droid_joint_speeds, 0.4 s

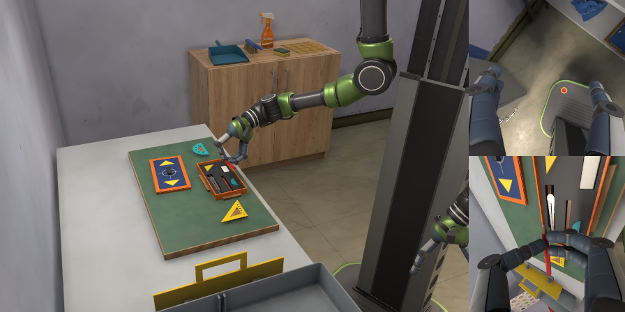R joints 73 -19 86 86 -55 83, 327 -465 871, 57 -5 -82, -77 33 -55, 0, tips 0 -9 129, 12 8 130, -12 8 131. L joints -1 -40 89 53 -29 50, 209 213 773, 40 27 -88, 24 -95 -19, 126, tips 0 75 145, 12 -74 147, -12 -74 147. Torso joints 804. Camera 1112 374 1555, -61 -62 -50, -71 70 0

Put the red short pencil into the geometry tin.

[-0.68, 0.12, 0.06, -1.74, 0.58, 1.56, 1.00, 0.000, 0.000, 0.000, 0.000, 0.000, 0.000, 0.000, 0.000, 0.000, -0.03, 0.00, 0.00, -0.01, 0.02, 0.03, 0.00, 0.000, 0.000, 0.000, 0.000, 0.000, 0.000, 0.000, 0.000, 0.000, 0.000]
